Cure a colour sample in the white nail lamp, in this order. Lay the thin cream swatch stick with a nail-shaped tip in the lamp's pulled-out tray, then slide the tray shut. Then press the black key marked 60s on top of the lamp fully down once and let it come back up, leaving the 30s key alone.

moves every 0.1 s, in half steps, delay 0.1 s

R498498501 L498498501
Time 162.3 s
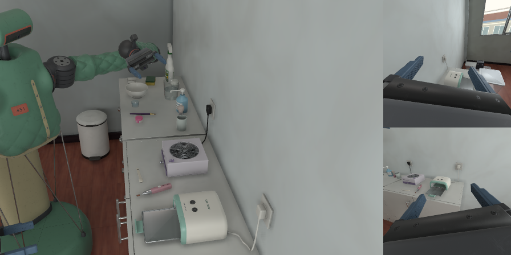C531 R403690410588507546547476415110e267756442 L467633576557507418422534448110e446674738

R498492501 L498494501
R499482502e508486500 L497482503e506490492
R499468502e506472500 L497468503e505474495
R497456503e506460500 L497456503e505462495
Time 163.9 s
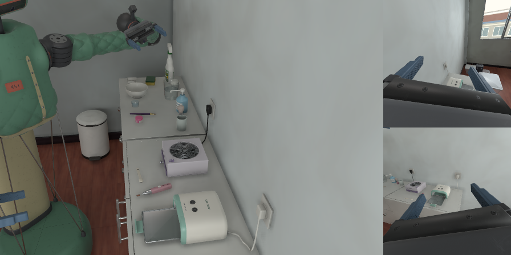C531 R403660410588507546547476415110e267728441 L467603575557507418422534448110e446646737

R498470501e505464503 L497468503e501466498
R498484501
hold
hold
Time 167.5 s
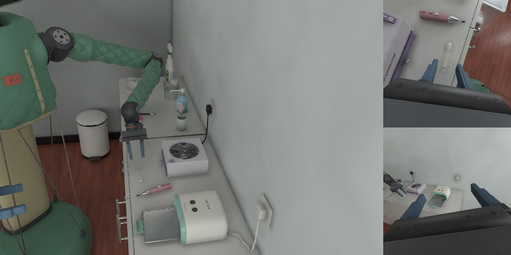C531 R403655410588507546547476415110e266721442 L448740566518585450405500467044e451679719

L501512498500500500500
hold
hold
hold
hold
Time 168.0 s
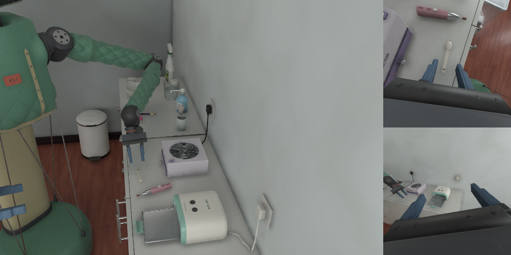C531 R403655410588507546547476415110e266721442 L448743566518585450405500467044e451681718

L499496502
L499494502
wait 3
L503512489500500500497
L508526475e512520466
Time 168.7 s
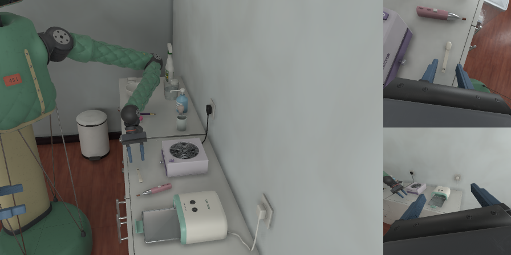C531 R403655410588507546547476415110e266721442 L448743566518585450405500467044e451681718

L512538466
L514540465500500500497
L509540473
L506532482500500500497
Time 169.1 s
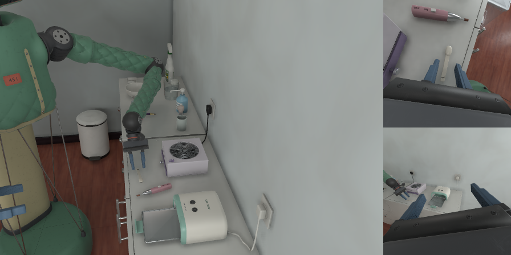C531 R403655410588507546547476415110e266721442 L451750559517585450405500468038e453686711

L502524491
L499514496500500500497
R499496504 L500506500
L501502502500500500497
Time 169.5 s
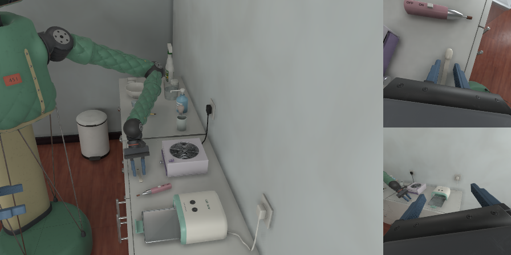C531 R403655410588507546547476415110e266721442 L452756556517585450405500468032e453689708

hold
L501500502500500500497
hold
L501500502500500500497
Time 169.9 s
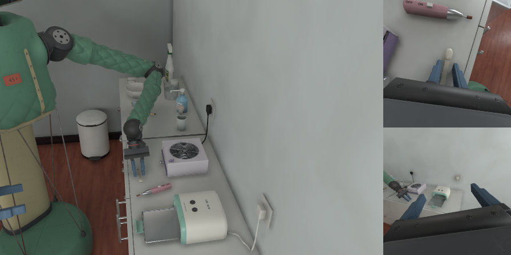C531 R403655410588507546547476415110e266721442 L452756556517585450405500468026e453689708

R499496502
L501500502500500500497
hold
L501500502500500500497
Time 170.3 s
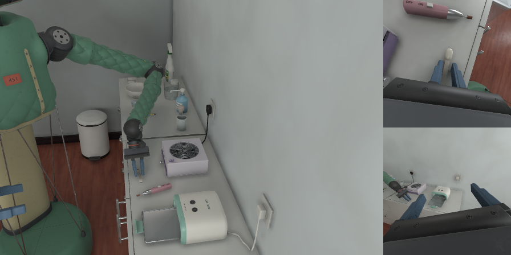C531 R403655410588507546547476415110e266721442 L452756556517585450405500468021e453689708

hold
L499500502498500501497
hold
L499500502500500500497
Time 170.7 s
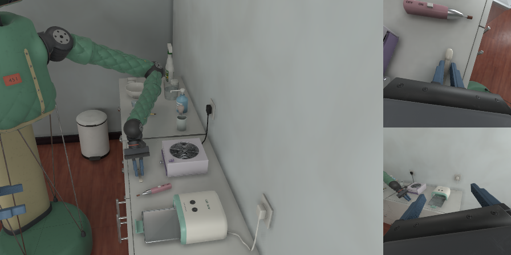C531 R403655410588507546547476415110e266721442 L452756556517585450405500468015e453689708

hold
L499500502500500500497
hold
hold
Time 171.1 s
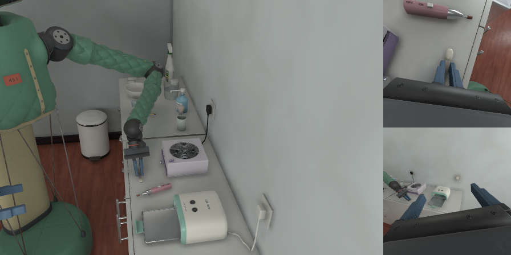C531 R403655410588507546547476415110e266721442 L452756556517585450405500468011e453689708

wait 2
L500482494
L504460484500498500500
L510440466500494500500
L513436449500490500500
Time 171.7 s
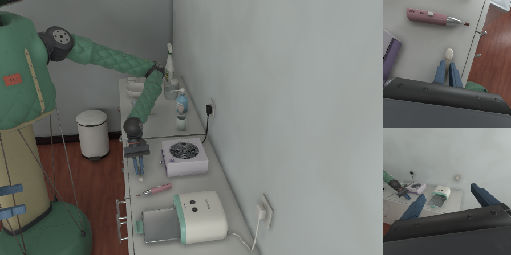C531 R403655410588507546547476415110e266721442 L453751554517585450406500467011e454689707

L519446425500482500500
L528464410500474500500
L531480399500470500500
L531490399500468500500
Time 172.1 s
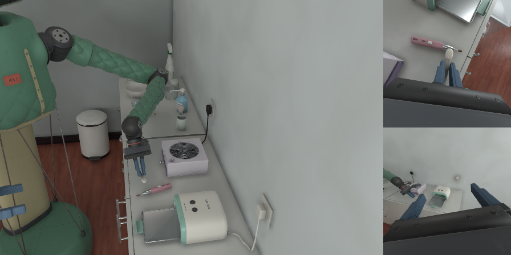C531 R403655410588507546547476415110e266721442 L458742538524585453411500454011e459692691

L531492399499468498500
L532492401499468498500
L532492401499466498500
R499496504 L530494401499466498500
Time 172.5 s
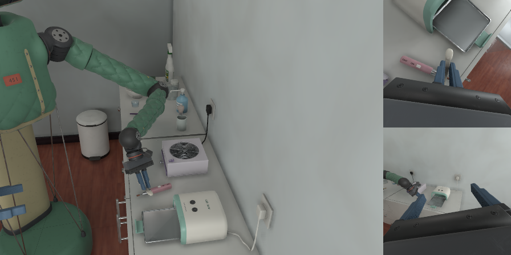C531 R403655410588507546547476415110e266721442 L465741516534585460424500435011e462700666

L531494399499466498500
L530494403500468500500
L533496404498468501500e478516371
L535502412499470498500e475514382
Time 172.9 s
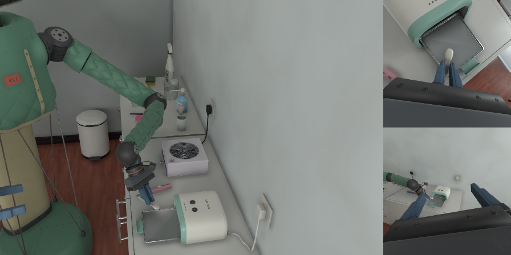C531 R403655410588507546547476415110e266721442 L472740495542585470442500418011e461704640

L536514433499476498500
L536520455499484498500
L530522482
L520516497
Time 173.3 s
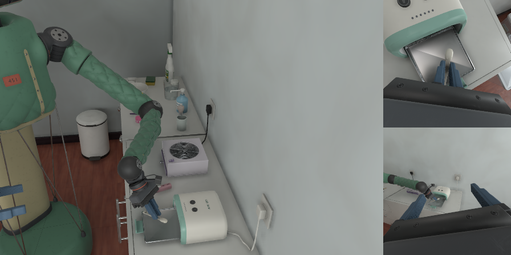C531 R403655410588507546547476415110e266721442 L480744481547585477455500411011e458706622

L512508505498498501500
L503502503
hold
hold
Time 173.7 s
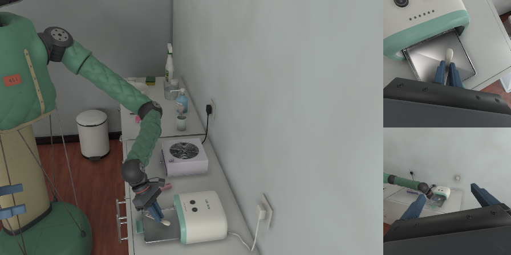C531 R403655410588507546546476415110e266721442 L482746481547585477456500410011e457706621

hold
R499496504
hold
L500496506
L499496504
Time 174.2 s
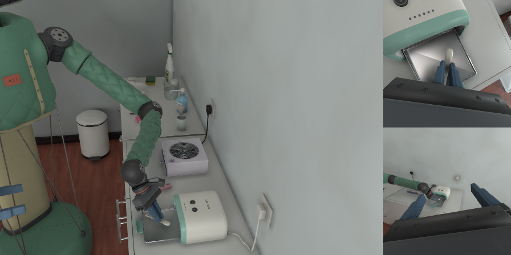C531 R403655410588507546547476415110e266721442 L482746481547585477456500410011e457706621

hold
hold
L509508504
L516518504
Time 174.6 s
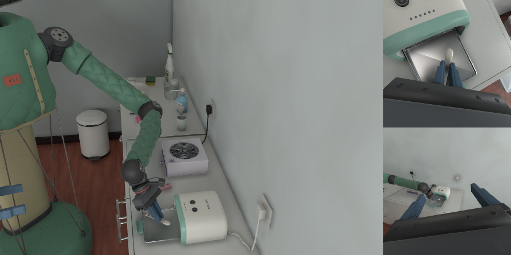C531 R403655410588507546547476415110e266721442 L482746482547585477456500410011e457706621

L516524506501500498500
L512522505
L507518504
L503510503498500501517
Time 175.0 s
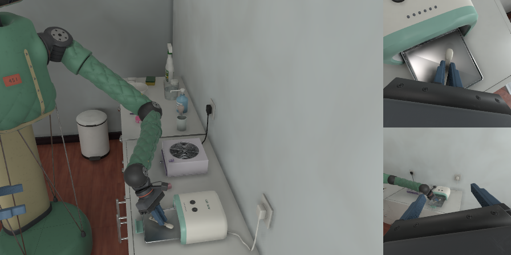C531 R403655410588507546547476415110e266721442 L485751482548585477456501410011e457707622

L501504502
hold
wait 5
L498496501
hold
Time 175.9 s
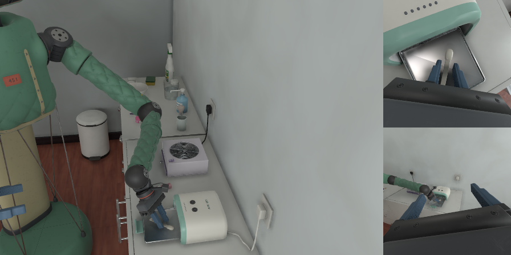C531 R403655410588507546547476415110e266721442 L485753482548585477456500410028e456708622

hold
hold
L497478503
L488460501500500500497
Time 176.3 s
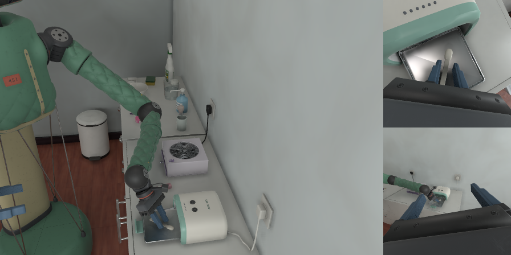C531 R403655410588507546547476415110e266721442 L485753482548585477456500410028e456708622

L464448497499500498500
L438452494499498496500
L417468491498494492497
L406484488496494491500
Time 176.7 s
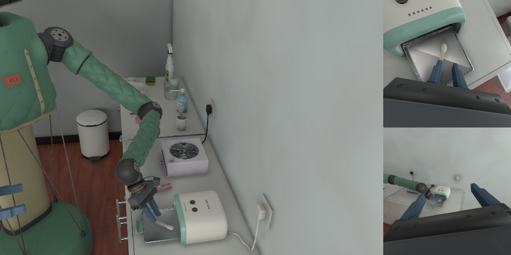C531 R403655410588507546547476415110e266721442 L476743481550584477457500410022e457706620

L399496487496494491497
L406500490496494491500
L432516493497494495497
L462534498499496496500
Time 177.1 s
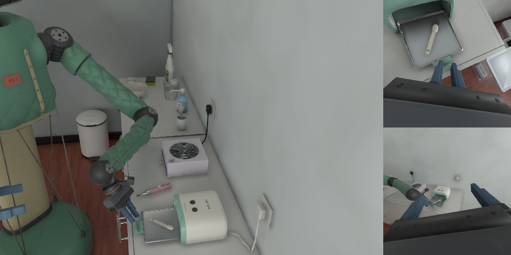C531 R403655410588507546547476415110e266721442 L457743477556579476461500408016e453710614

L499534504499498498497
R501496504 L516526506
L527514507500500500497
L525504508
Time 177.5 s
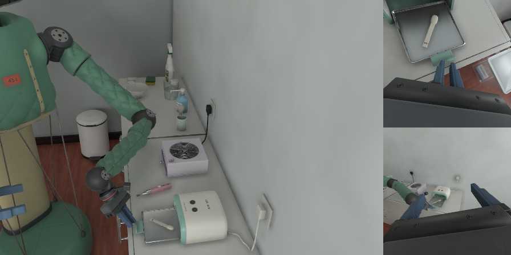C531 R403655410588507546547476415110e266721442 L457750478557579477462500407010e450714614

L523498508500500500497
L522502506
R499496502 L514500505500500500497
hold
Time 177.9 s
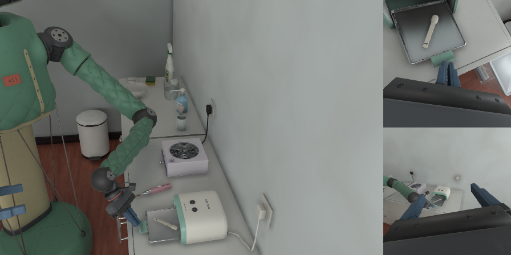C531 R403655410588507546547476415110e266721442 L461751478557579477462501407000e451713615

hold
hold
R499496504 L520498507
L542500510
L562500515
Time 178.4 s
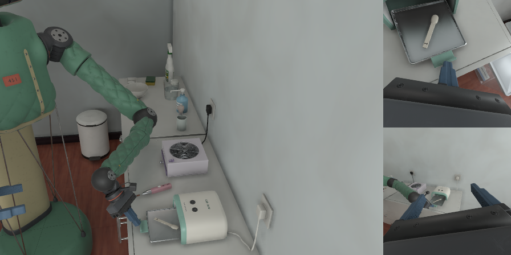C531 R403655410588507546547476415110e266721442 L462751479557579477462501407000e452712616

L568500515
L568498515
L568498515
L559498513
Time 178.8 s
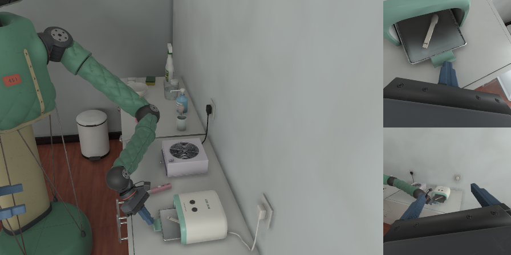C531 R403655410588507546547476415110e266721442 L475751481557579477462501407000e455710620

L551500511
L542502510
L531500508
L522500506
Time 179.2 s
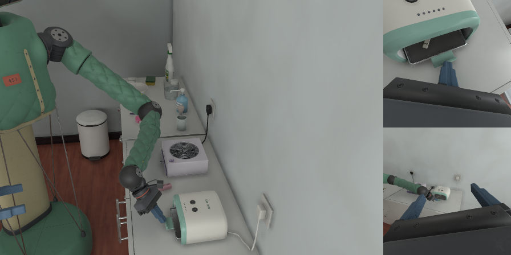C531 R403655410588507546547476415110e266721442 L486751484557579477462501407000e457707623

L516502504
L509502504
L507500502
L507500502
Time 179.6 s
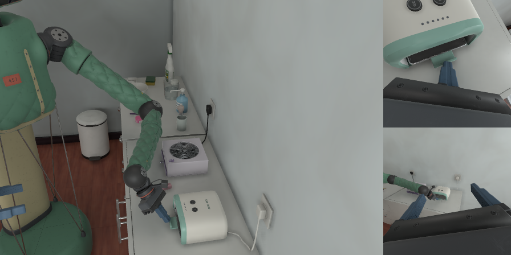C531 R403655410588507546547476415110e266721442 L489751484557579477462501407000e458707624

L507502502
L507502502
L505500503
L507500502
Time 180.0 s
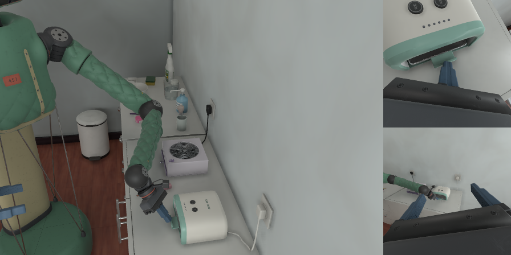C531 R403655410588507546547476415110e266721442 L490751485557579477462501407000e458706624

L509500504
hold
hold
hold
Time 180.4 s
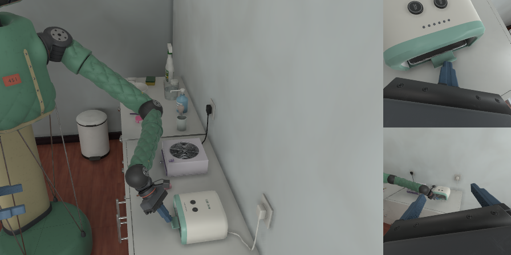C531 R403655410588507546547476415110e266721442 L491751485557579477462501407000e458706624

L503482503
L501462502
L494432500
L490414501
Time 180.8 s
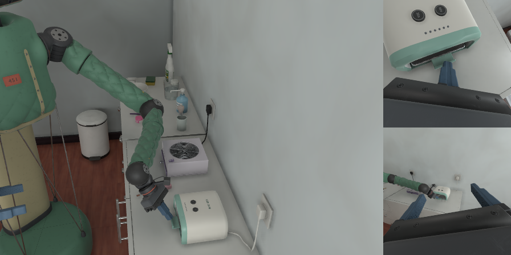C531 R403655410588507546547476415110e266721442 L491746485557579477462501407000e459705624

L501402502500504500500
L518410506501508502500
R501496504 L544432509501512504500
L564462514502514506500
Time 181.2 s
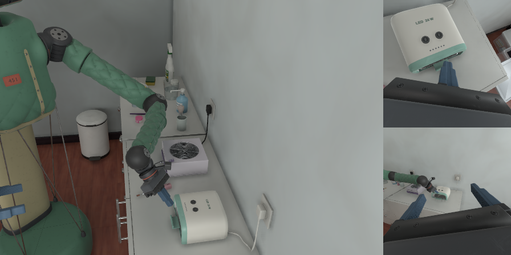C531 R403655410588507546547476415110e266721442 L493728485556579475459501409000e463698624

L566486516501514504500
L557494514501514504500
R497496503 L537498509501510502500
L527496507501506502500
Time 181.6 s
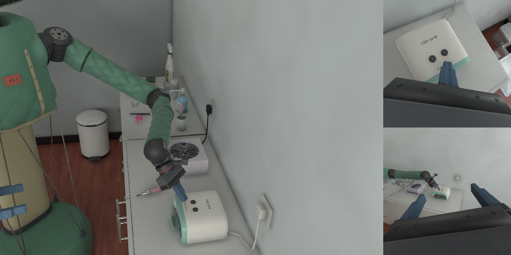C531 R403655410588507546547476415110e266721442 L505726487550581471450500413000e466692629

L512498505
hold
hold
hold
hold
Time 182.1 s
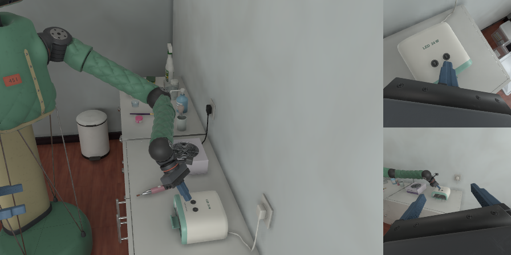C531 R403655410588507546547476415110e266721442 L508726488549582471449500414000e467691630

hold
L517502493
L533510483
L538518480
L533524483
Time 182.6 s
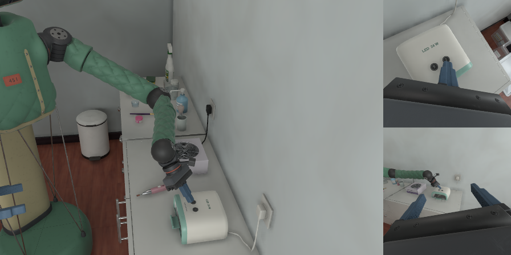C531 R403655410588507546547476415110e266721442 L511727486549582471449500414000e467691628

L520524491
L510520497
L503516503
L499510504
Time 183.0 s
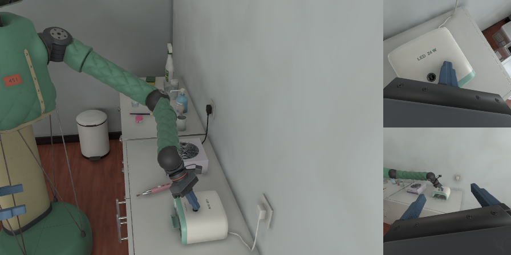C531 R403655410588507546547476415110e266721442 L516732483549582471449500414000e466692625

L499506502
hold
hold
L499484502
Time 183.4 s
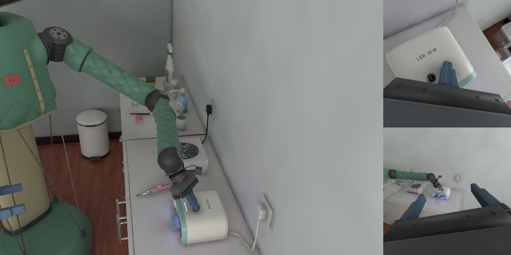C531 R403655410588507546547476415110e266721442 L516733483550581470449500414000e466693624

L493464506500500500520e500496485
L477440516
L456430530500500500540
L437430544500500500534
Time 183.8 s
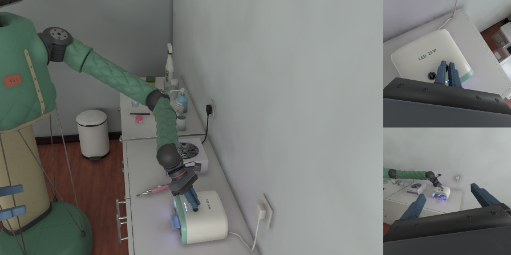C531 R403655410588507546547477415110e266721442 L514728484550582470449500414019e466692626

L420444550500500500540
L417456553500500500531
L420460550501500502529
L433466543
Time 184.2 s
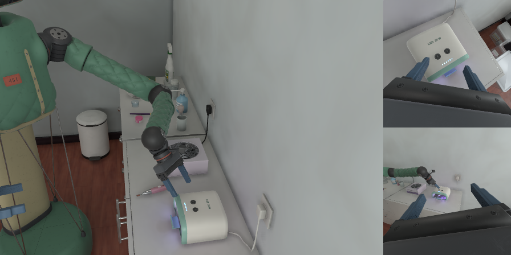C531 R403655410588507546547476415110e266721442 L499716493550581470449500414084e468690635

L447472535501500502507
L462480527500500500500
L474484517
L488492509
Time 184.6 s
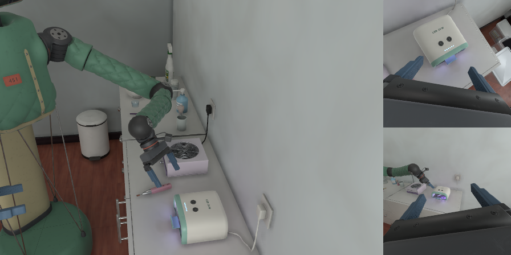C531 R403655410588507546547476415110e266721442 L488710500550581470449500414110e469690641

L495494505
hold
hold
hold
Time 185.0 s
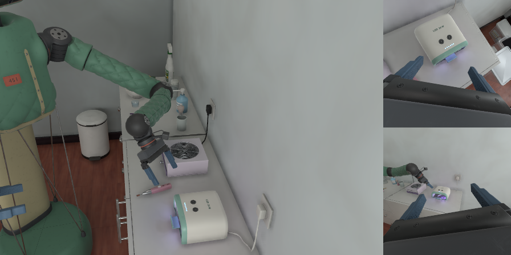C531 R403655410588507546547476415110e266721442 L486709501550581470449500414110e469689641

hold
hold
hold
hold
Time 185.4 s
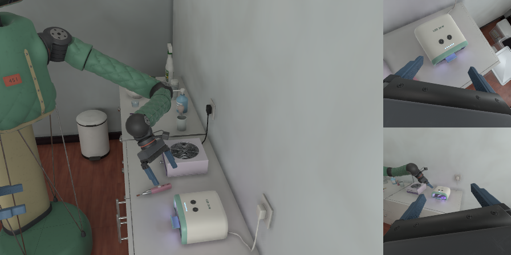C531 R403655410588507546547476415110e266721442 L486709501550581470449500414110e469689641

hold
hold
hold
hold
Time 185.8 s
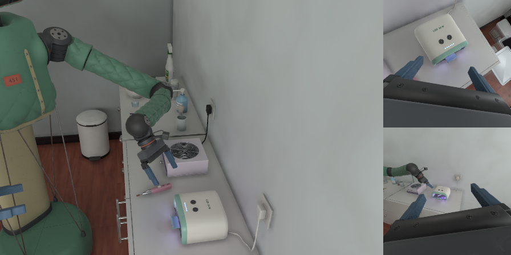C531 R403655410588507546547476415110e266721442 L486709501550581470449500414110e469689641

hold
hold
hold
hold
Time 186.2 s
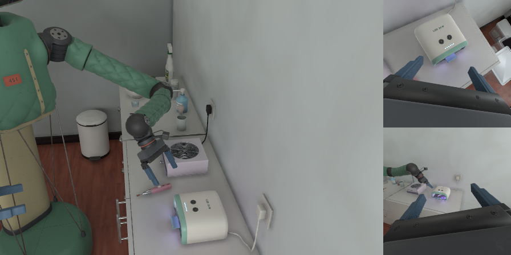C531 R403655410588507546547476415110e266721442 L486709501550581470449500414110e469689641

done
